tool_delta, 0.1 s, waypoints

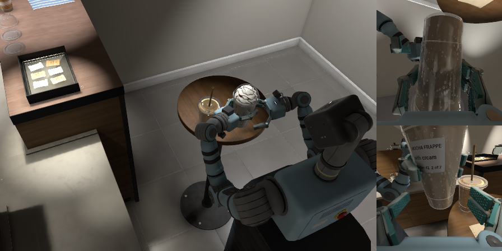R 273 976 909, -94 20 -26, -25 7 97, 120. L 257 923 910, 70 16 70, -71 8 70, 79. Camera 1305, 3 75 66, 100 -4 0

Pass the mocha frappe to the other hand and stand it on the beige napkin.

R506498528499499500472 L499499498501500501496
